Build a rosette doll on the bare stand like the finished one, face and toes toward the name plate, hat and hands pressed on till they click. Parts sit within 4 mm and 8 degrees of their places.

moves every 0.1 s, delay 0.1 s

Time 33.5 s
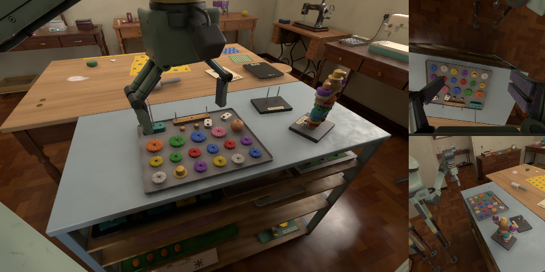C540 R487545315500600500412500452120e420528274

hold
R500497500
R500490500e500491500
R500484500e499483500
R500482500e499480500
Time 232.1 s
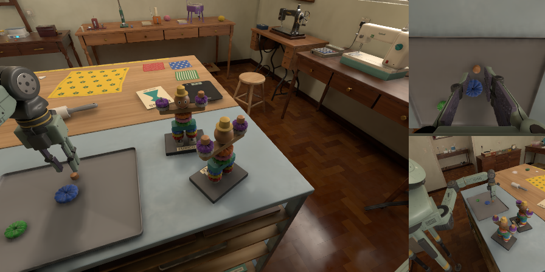C540 R396605342500600500595500531030e400558253

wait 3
R499509500
R499517500
R499521500
R499518500
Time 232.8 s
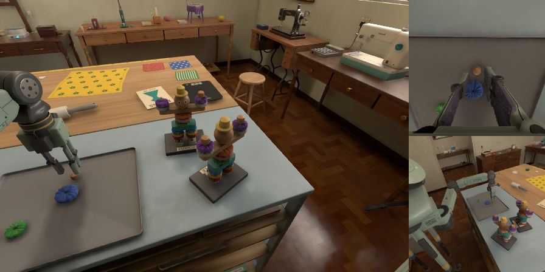C540 R396610342500600500595500531030e399561253

R499515500
R500511500
R501506500
hold
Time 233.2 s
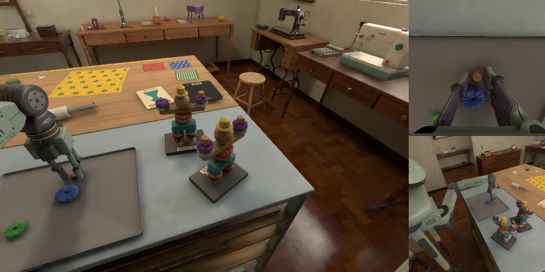C540 R396616342500600500595500531030e398564252

R500500500
hold
R500500500500500500481
hold
hold
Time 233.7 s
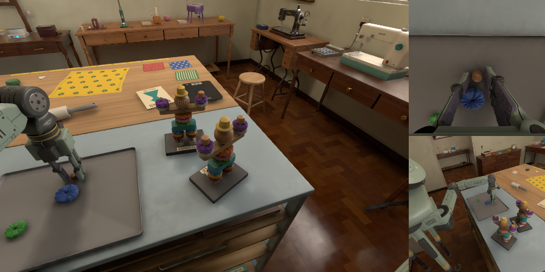C540 R396616342500600500595500531026e398564252

hold
hold
hold
R500498500
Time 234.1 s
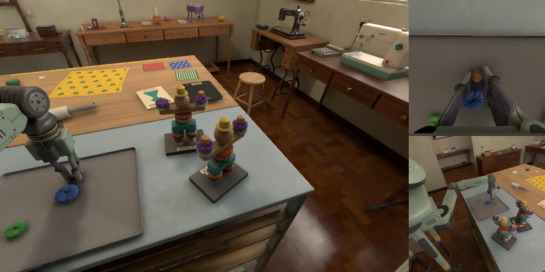C540 R396616342500600500595500531019e398564252

R501487501
R505474503
R517463509
R529459516
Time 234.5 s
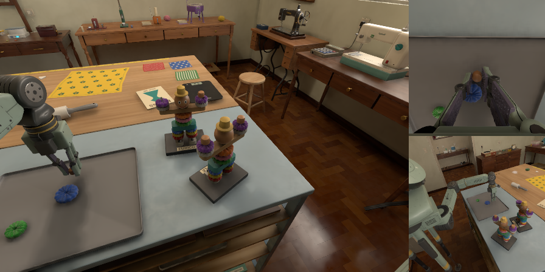C540 R399606344500600500595500531019e400559254

R538459521
R542463522
R545464524
R544467524
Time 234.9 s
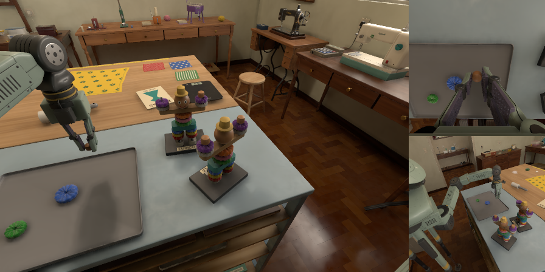C540 R416589353500600500595500531019e405549266

R546467525
R545469525
R545470525
R547470526
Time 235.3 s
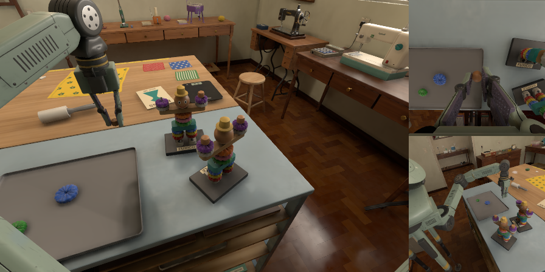C540 R438574365500600499595500532019e415541280

R547472526
R547474525
R542480522
R537486520
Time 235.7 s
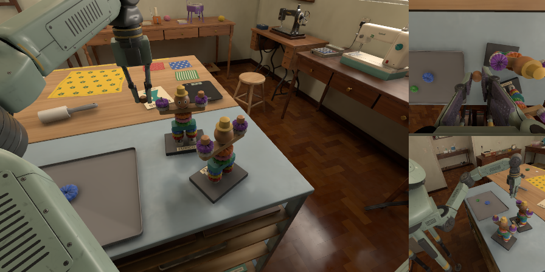C540 R458564376500600499595500531019e429535295

R526496515
R514504509
R506505504
hold
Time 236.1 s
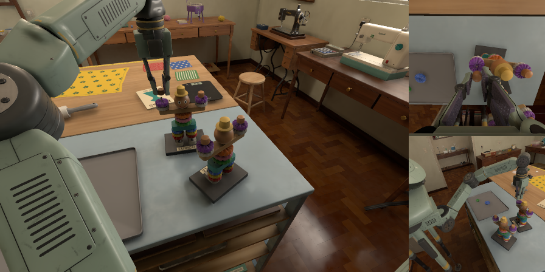C540 R463564379500600500595500532019e434535300

hold
hold
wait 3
R497503504
R494505509
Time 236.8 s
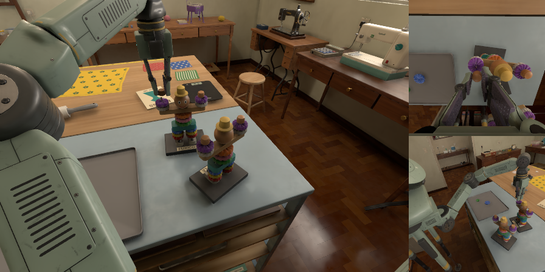C540 R463565380500600500595500531019e434535300

R496507507
R499507502
R499507500
R499507500
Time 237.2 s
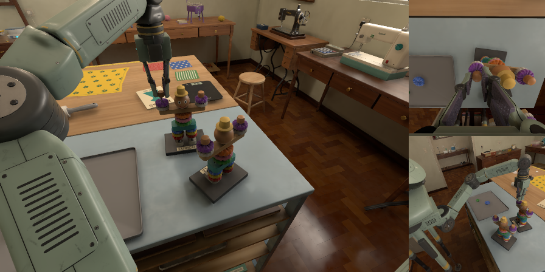C540 R462568381500600500595500531019e434537301

R500508500
R500507500
R500506500
R500505500
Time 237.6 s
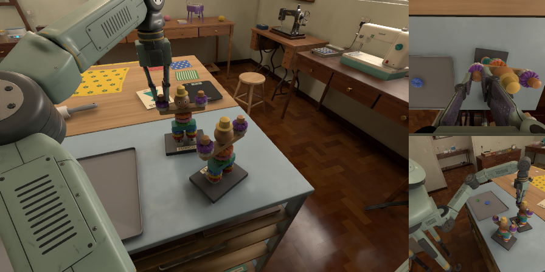C540 R462571381500600500595500532019e432538301

R501506500
R501507500
R501507500
R501508501
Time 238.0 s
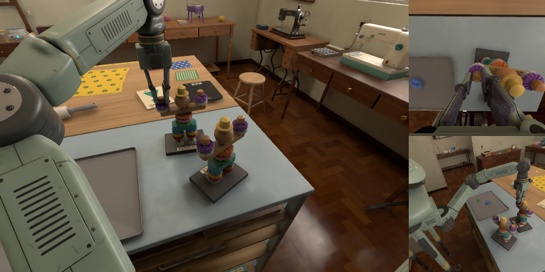C540 R462572381500600500595500532019e432538301

hold
hold
R502503500
R502499500
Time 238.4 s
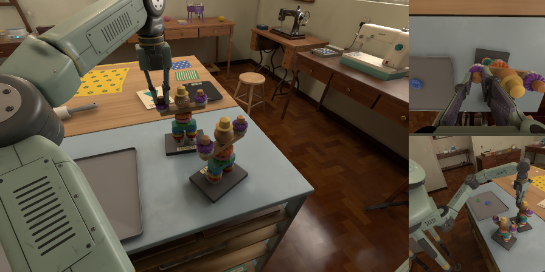C540 R462572381500600500595500532019e432538301

R501497500
R501496500
hold
hold
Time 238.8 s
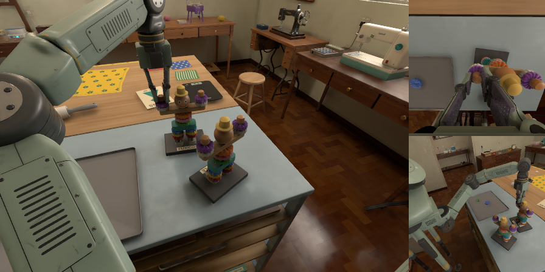C540 R462571381500600500595500531019e432538301

hold
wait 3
R501500501
R501501501
R501501501
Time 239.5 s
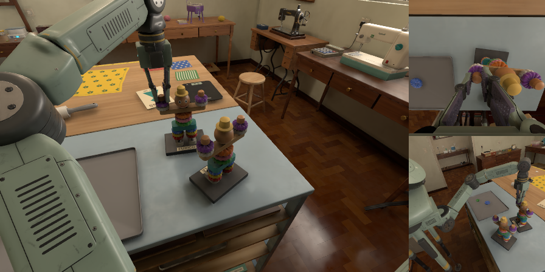C540 R462571382500600500595500531019e432538301

hold
hold
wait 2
R501500500500500500511
hold
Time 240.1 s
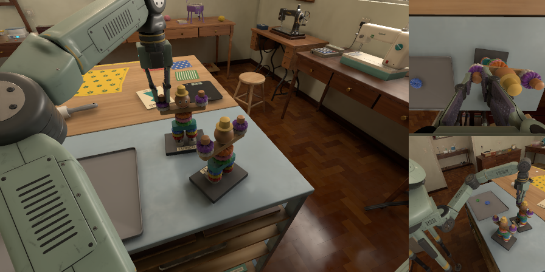C540 R462571382500600500595500531020e433538301

R500500500
hold
R499493499
R499481497
